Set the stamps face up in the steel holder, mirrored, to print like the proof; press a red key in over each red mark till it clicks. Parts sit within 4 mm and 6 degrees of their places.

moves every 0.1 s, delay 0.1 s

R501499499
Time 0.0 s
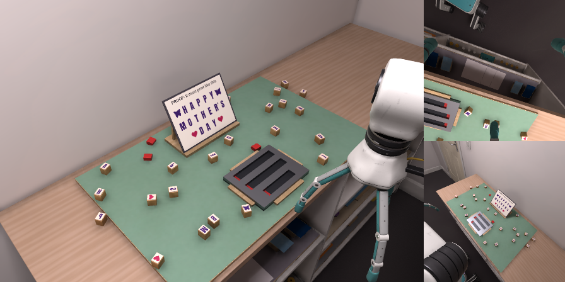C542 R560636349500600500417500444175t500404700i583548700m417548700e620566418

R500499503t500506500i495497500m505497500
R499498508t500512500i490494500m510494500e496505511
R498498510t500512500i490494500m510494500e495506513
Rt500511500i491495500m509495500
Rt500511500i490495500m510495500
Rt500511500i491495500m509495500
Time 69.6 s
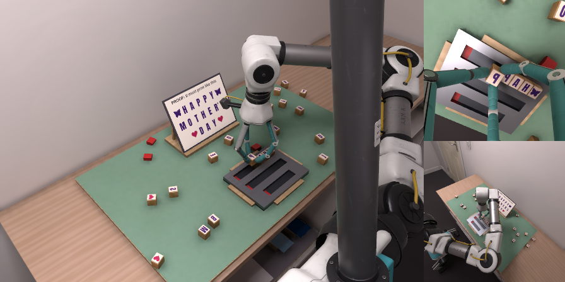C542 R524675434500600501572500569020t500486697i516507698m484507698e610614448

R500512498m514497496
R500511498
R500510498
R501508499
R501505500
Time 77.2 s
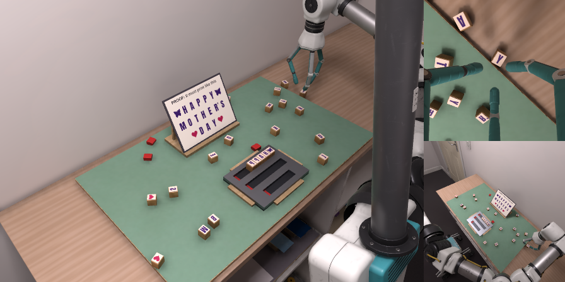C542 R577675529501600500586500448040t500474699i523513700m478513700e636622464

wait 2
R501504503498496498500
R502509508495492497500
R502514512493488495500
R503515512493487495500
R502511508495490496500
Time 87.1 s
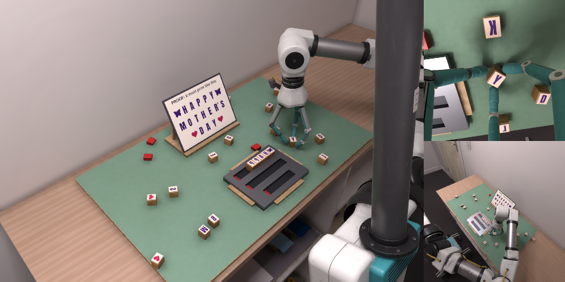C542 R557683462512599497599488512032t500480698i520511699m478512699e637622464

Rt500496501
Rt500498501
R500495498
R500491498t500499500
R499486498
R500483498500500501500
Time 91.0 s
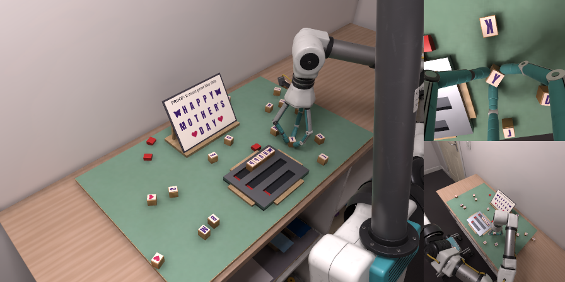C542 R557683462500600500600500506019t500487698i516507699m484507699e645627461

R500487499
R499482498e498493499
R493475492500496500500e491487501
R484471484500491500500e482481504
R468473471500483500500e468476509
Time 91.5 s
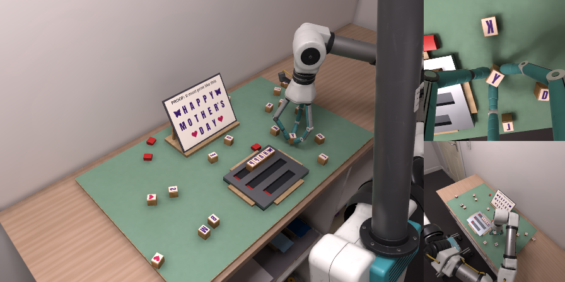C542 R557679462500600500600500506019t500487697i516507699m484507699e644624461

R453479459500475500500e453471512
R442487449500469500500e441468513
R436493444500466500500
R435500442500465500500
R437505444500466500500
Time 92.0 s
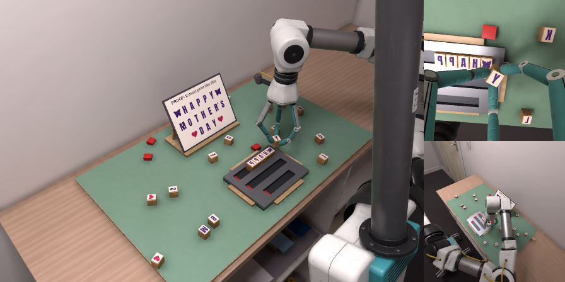C542 R540671448500600500593500537019t500487697i516507699m484507699e625612465

R449509453500471500500i486496495m514496495e439488504
R462509465500478501500e456493501
R478506478
R489503489499494501500
R496501495
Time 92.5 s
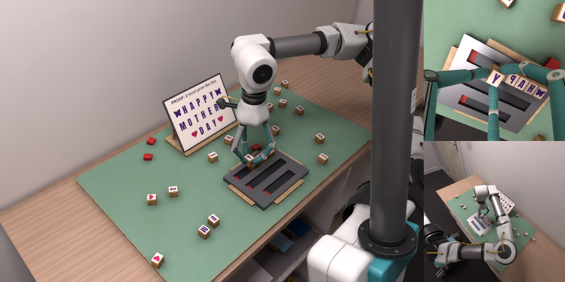C542 R521674431500600501574499568019t500487697i516507699m484508699e601606467

hold
hold
hold
R500504498502500499500
R499509497503500498500
R499513497503500497500
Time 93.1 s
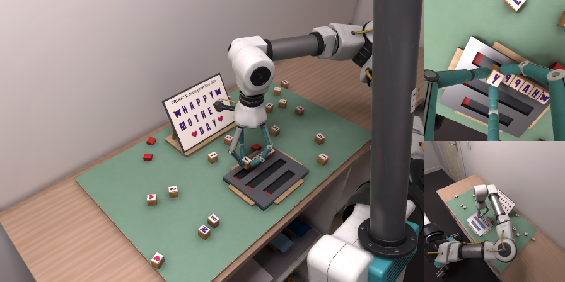C542 R520675430500600500572500569019t500487697i516507699m484508699e600606467

R499513497
R500512498
R501510499t500504499i485496495m515495495
R501508499
R501505500
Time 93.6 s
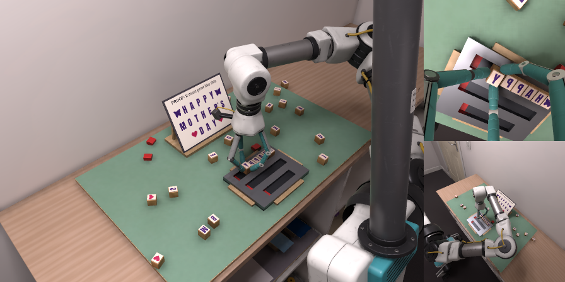C542 R520680430503600503572496569019t500487697i516507699m484508699e597607467

R501503500m515496495
R501501500
R501500500
Ri485497495
hold
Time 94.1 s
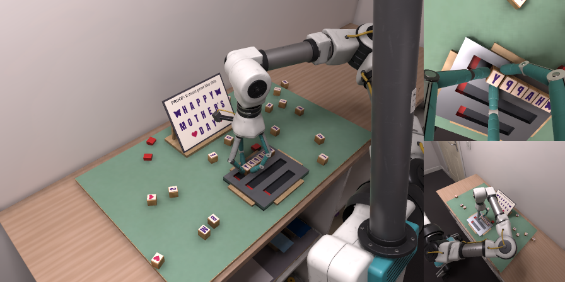C542 R520682430503600503572496569020t500487697i516507699m484508699e598608467

hold
Rt500503500i489497497m511497497
Rt500501500i496499499m504499499
Rt500499500i501500500m499500500
Ri501501500m499501500
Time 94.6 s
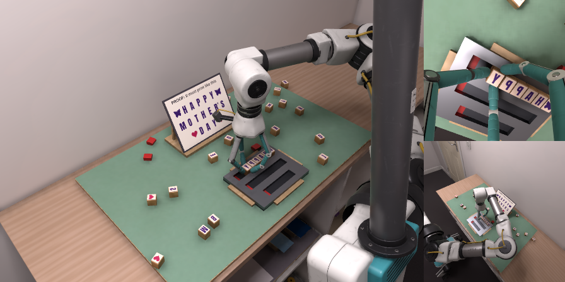C542 R520682431503600503572496569020t500487698i516508699m484508699e598608467

Rt500498500i501501500m499501500
Rt500497500i502501500m499501500
Rt500493500i504503500m496503500
Rt500492501i504503500m496503500
Rt500493501i503503500m497503500
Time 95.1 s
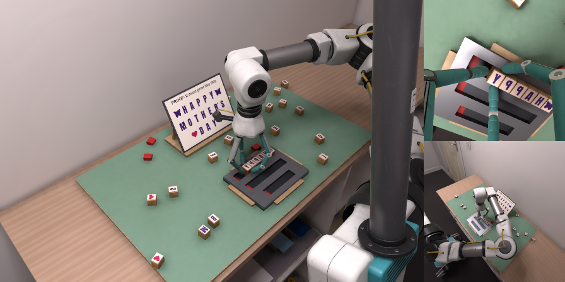C542 R520682431503600503572496569028t500482698i520510699m481510699e598608467

Rt500496501
Rt500497501
R500495498
R500491498
R500486498
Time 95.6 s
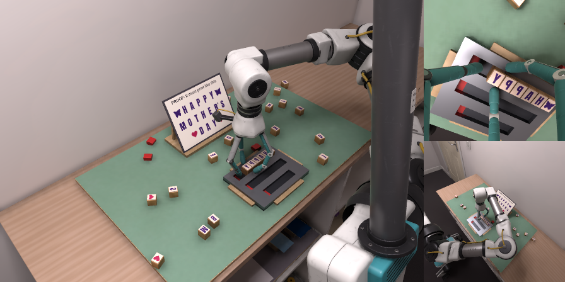C542 R520681431503600502572496569039t500474700i522512699m478512699e598608467

R499483497
R496483491
R491485481500499500500e487489495
R481488464500498501500e472485492
R472491449500496501500e456481487
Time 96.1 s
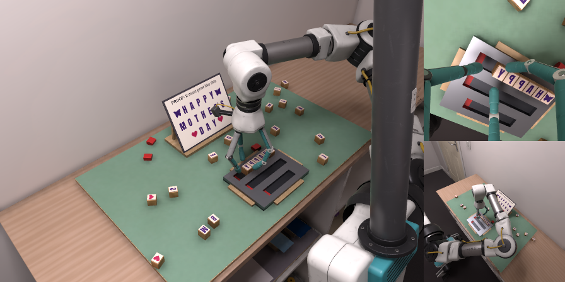C542 R519676428502600502572497569039t500474700i522512699m478512699e597606466

R465495436499496501500
R462497430499495501500
R461499427499495501500
R461499426499495501500e433488470
R461502427498495501500e436490467
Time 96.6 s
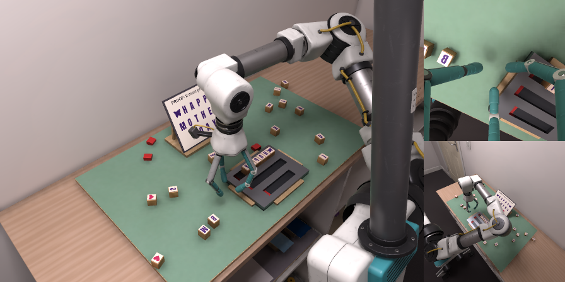C542 R505674404501600502568497574039t500474700i522512699m478512699e575598459

R463504430498496502500e441492465
R470506442498496502500
R478506456
R487505473
hold
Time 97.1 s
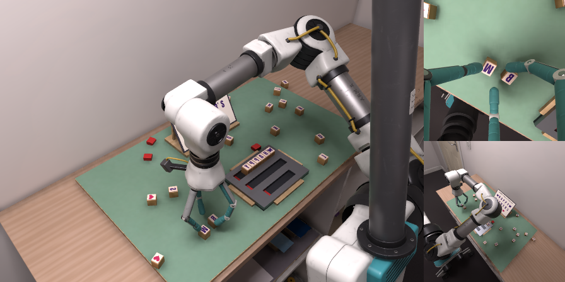C542 R492676380500600501564500577039t500474700i522512699m478512699e552595447

hold
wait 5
R500500499
hold
hold
R500507499
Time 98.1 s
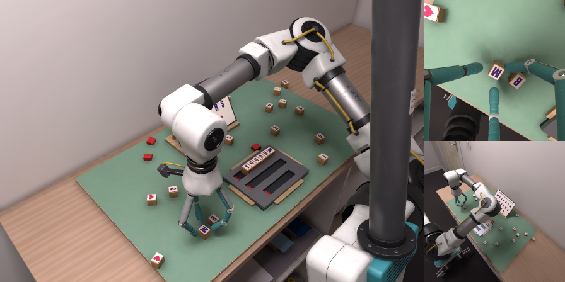C542 R491677379499600500564500577039t500474700i522512699m478512699e550595445

R500514499501500499500
R500518499
R500517499
R500511498
R500506499
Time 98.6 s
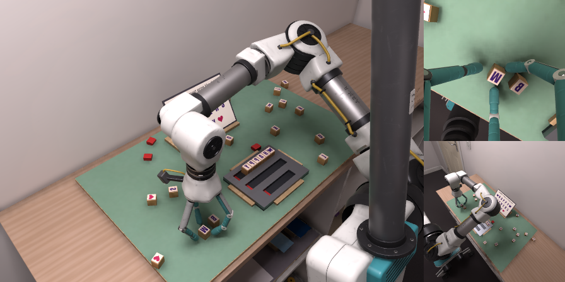C542 R491682379500600501564499577039t500474700i522512699m478512699e548597445

hold
hold
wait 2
Rt500506500i496498500m505498500
Rt500511500i491495500m510495500
Rt500503499i496498499m504498499
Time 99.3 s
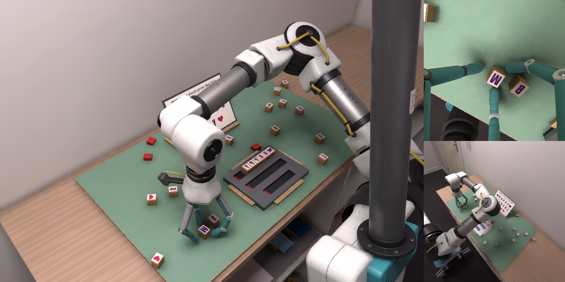C542 R491683379500600501564499577037t500475700i522512699m479512699e548598445

Rt500507498i491495498m509495498
Rt500509496i487493495m513493495
Ri487493496
Rt500505498i487495496
Rt500504499m513494496
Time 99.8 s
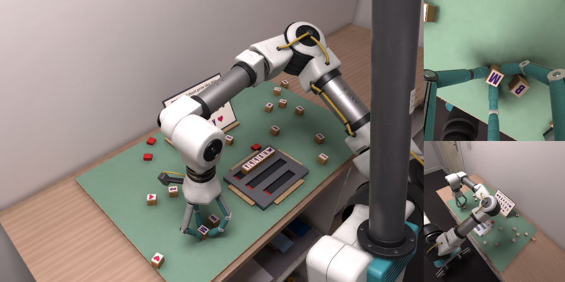C542 R491683379500600501564499577020t500486697i517507698m484507699e548598445

R500498498
R500496498m513495496
R500491498
R500485499
R500478501500497500500
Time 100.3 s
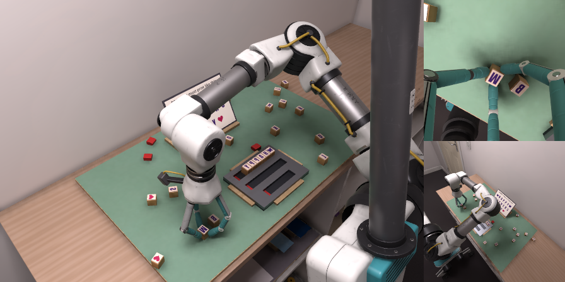C542 R491682379500600501564499577020t500486697i516507698m484507699e548598445

R501472505500491500500e511492503
R502472511500479500500m513496496
R504476520500465500500
R505484527500453500500
R506491532500446500500
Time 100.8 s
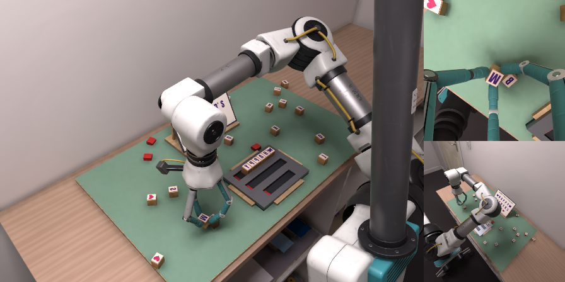C542 R492673382500600501549500587020t500486697i516507698m484507699e552596447

R507495534500442500500i487496496e519526526
R507498534500440500500e520526525
R507499534500440500500e517525521
R506499534500440499500e518526521
R506502533501440499500e518526520
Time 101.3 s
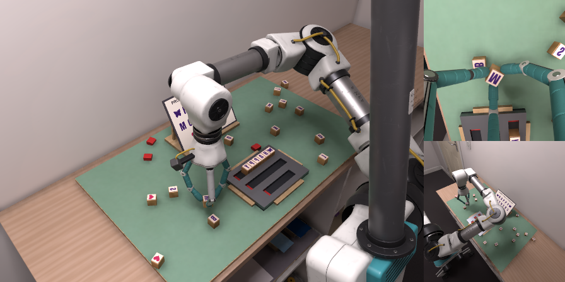C542 R494671395499600500476500597020t500486697i516507698m484507699e559605456

R506508533501441500500e517527518
R505514530501447500500e516527517
R504516523501458500500i486496496e514523514
R503518515500471500500
R502520507m514496496
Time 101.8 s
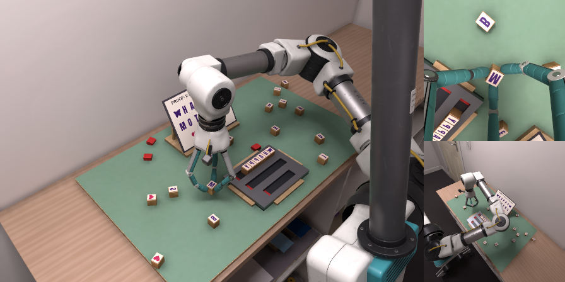C542 R496675408500600500417500556020t500486697i516507698m484507699e565614463

R501520502
R500517500
R500512499m514496495
R500507498
R500504498
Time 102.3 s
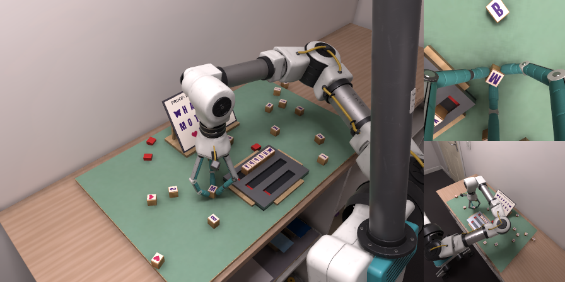C542 R497682410500600499410500543020t500486697i516507698m484508699e566619465

hold
hold
hold
R500499499t500503500i489497497m510497497
Rt500501500i496499499m504499499
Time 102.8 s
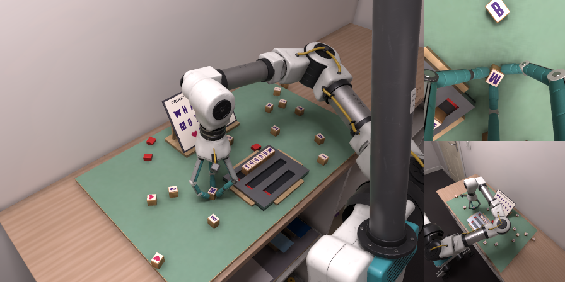C542 R497683410500600499410500544020t500486697i516507699m484507699e566620465

Rt500499500i501500500m499500500
Ri501501500m499501500
Rt500498500i501501500m499501500
Rt500497500i502501500m498501500
Rt500494500i504503500m496503500
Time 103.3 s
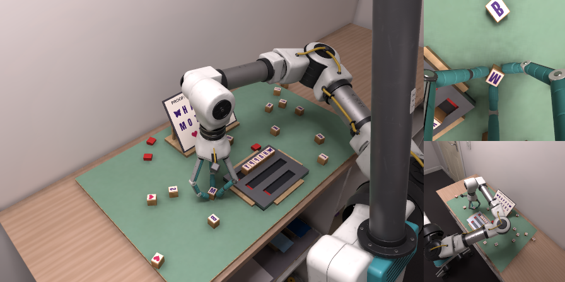C542 R497683410500600499410500544025t500484698i519509699m482509699e566620465

Rt500493501m496503500
Rt500494501i502503500m497503500
Rt500496501
hold
R500495498
R500491498i501501501
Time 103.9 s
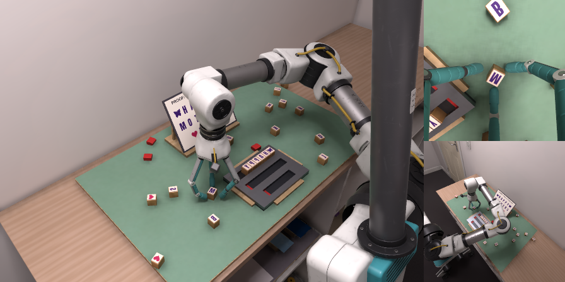C542 R497683410500600499410500544038t500475699i522512699m478512699e566620465

R500486498t500499501
R500483499500501500500
R500482499500506500500
R500481499500514500500
R500484498500528500500e503487497
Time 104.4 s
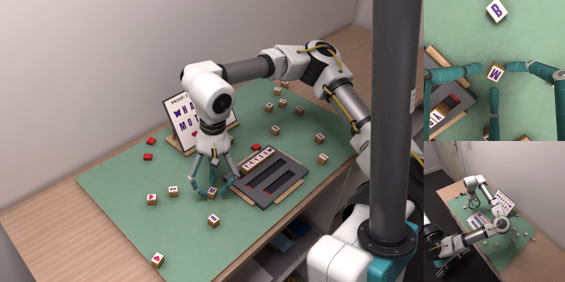C542 R497679410500600499411500545040t500474700i523513700m478512699e566618464

R499487498501541500500e504485497
R499493499500552500500e506484497
R499496499500557500500
R499498499500560500500
R500498499500560500500
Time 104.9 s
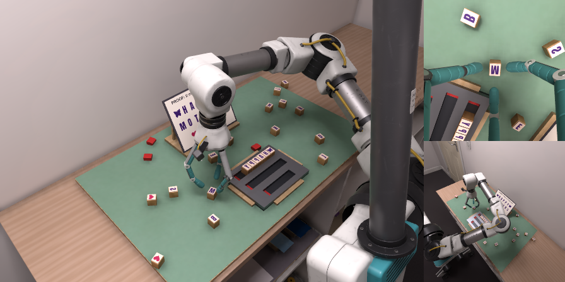C542 R496674410500600500445500583040t500474700i523513700m478512699e567612463

R500499498500561500500
R500499498500561500500e505488497
R500499499500561500500
R499499499500561500500
R499499498500561500500e506486496
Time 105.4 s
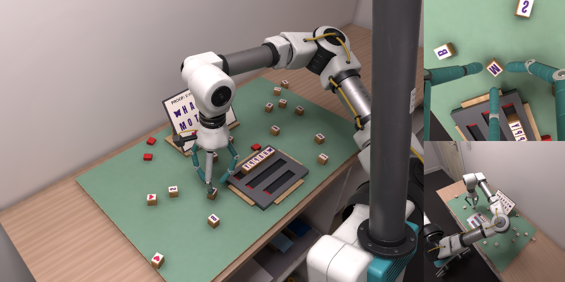C542 R496674410500600500523500597040t500474700i523513700m478512699e569607461

R499499499500561500500
R499499498500561500500
R500499498500561500500e506485495
R499499499500561500500
R500499499500561500500
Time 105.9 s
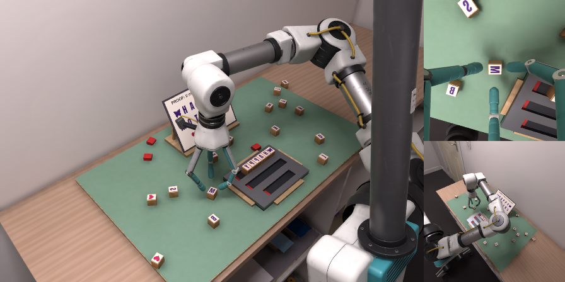C542 R496674410500600500586500550040t500474700i523513700m478512699e570601459

R499501498500560500500e504486494
R500504499500557500500
R500506498500547500500
R500506499500535500500
R500505499500522500500
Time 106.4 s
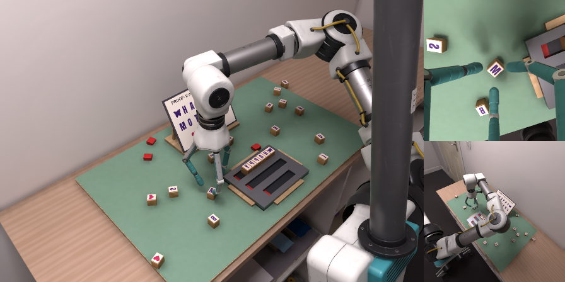C542 R496675410500600500597500476040t500474700i523513700m478512699e571595457

hold
hold
hold
hold
hold
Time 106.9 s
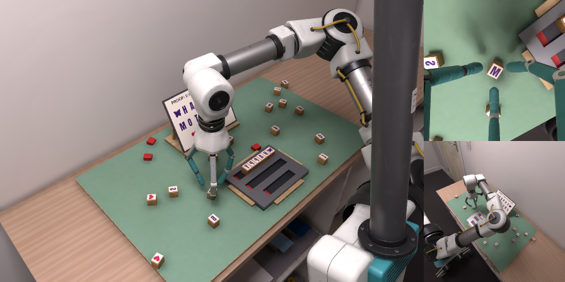C542 R496677410500600500590500457040t500474700i523513700m478512699e571594456

R499506499
R498513500
R498517500
R499517500e496507502
R500511499
hold
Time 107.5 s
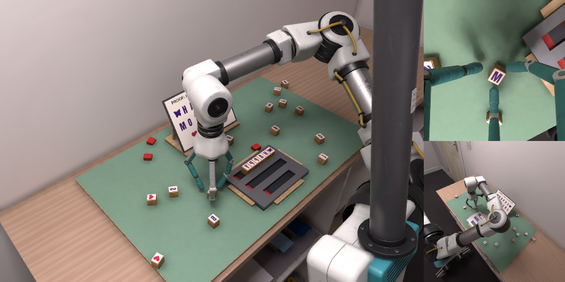C542 R495682410500600500591500458040t500474700i523513700m478512699e570596457

hold
hold
hold
Rt500504500i497498500m502499501
Rt500509500i492495500m507497501
Rt500503499i498499499m501500500
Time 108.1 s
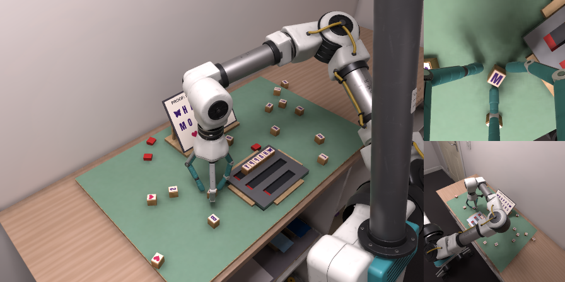C542 R495683410500600500591500458036t500476700i521512700m479512700e570596457

Rt500506498i492496498m507496498
Rt500510497i487493496m512493496
Rt500513497i485491495m515491495
Rt500508498
Ri486494495m514494495
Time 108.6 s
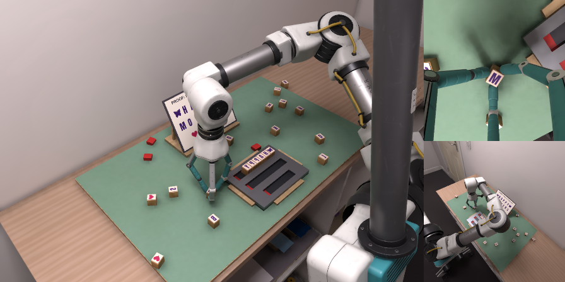C542 R495683410500600500591500458020t500487698i516507699m483508699e570596457

hold
R500497498
R500494499i486495496
R500488499
R501482499500499500500
R507475503500495500500
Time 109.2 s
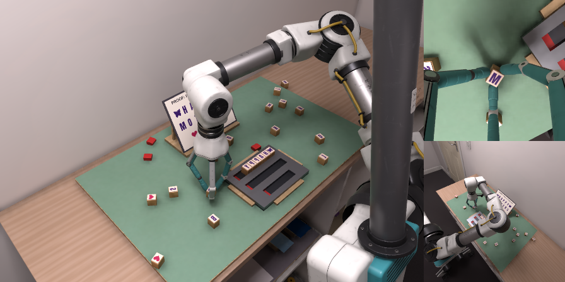C542 R495681410500600500591500458020t500487698i515507699m483507699e570596457

R517472508500488500500
R534474518500477500500
R549479527500466500500e555510518
R561487534501459499500m515495495
R567493538501454499500
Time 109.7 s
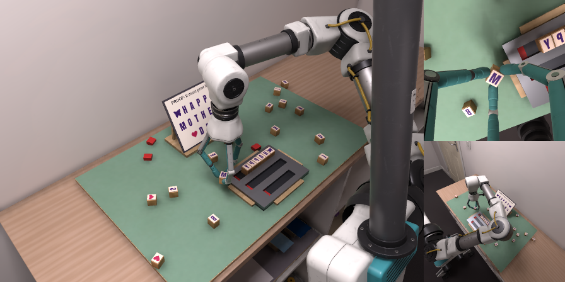C542 R506672416499600500598500482020t500487698i515507699m483507699e581596460

R569497539501452499500
R570499539500452499500
R569502538500452499500e580538508
R566506536500454499500e579538502
R554509529501462499500i485496495m514495496
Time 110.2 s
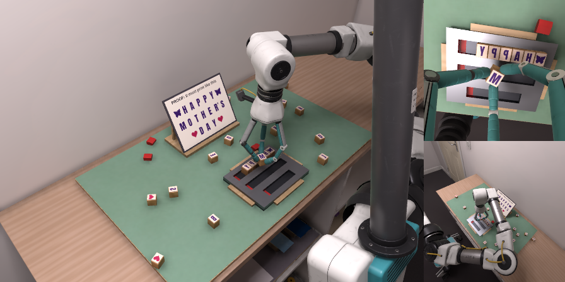C542 R533671432499600500590501543020t500487698i516507699m484508699e611608466

R540510521501471499500
R523507512501482499500
R512503505
hold
hold
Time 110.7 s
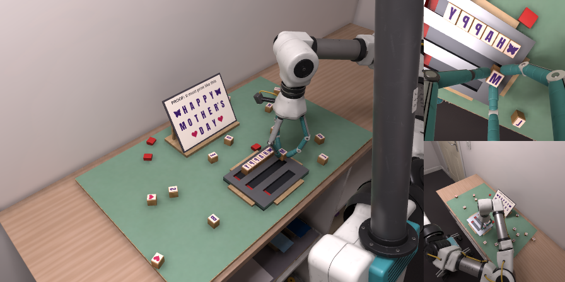C542 R546675439500600500572500569020t500487698i515508699m483508699e629617466

Rt500505499i485495495m516495495
hold
R499500499
R499503499
R499508498
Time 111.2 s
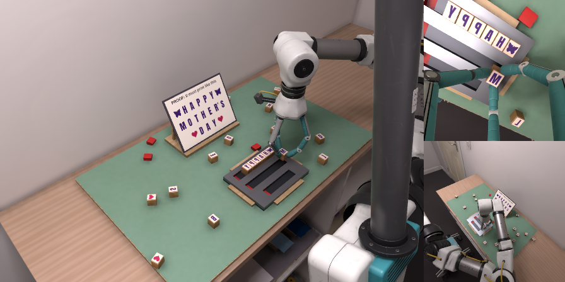C542 R546675439500600500572500570020t500487698i515508699m483508699e629617465

R499511498
R500512498
R500511499
R500509499
R501507499
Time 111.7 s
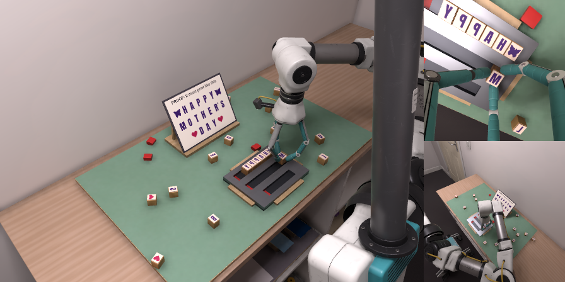C542 R545679439500600500572500570020t500487698i515508699m483508699e629618466

R501505499m515496495
R501504500
R501502501
hold
hold
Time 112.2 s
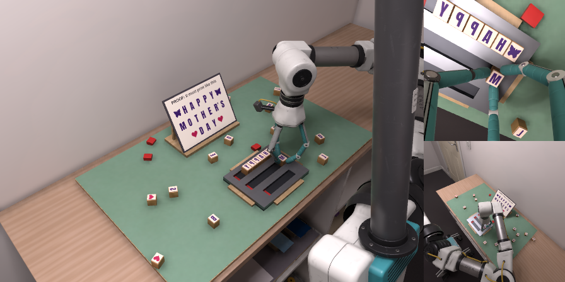C542 R546681440500600500572500570020t500487698i515508699m483508699e629620466

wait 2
Rt500502499i492498498m508498498
Rt500499500i500500501m501500500
Ri501500500m499500500
Rt500498500i501501500m499501500
Rt500498500i502501499m499501500
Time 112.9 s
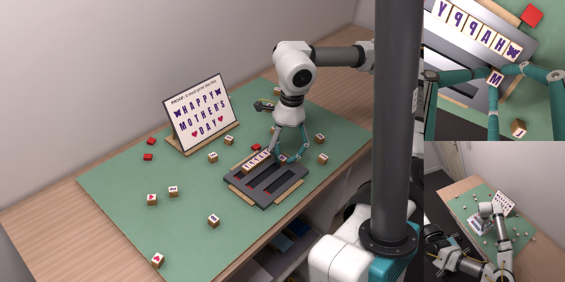C542 R546681440500600500572500570022t500486698i516508700m481509699e630620466

Rt500497500i502502500m498502500
Rt500491501i505503500m495505500
Rt500491501i505503500
Rt500493501m498502500
Rm501500500
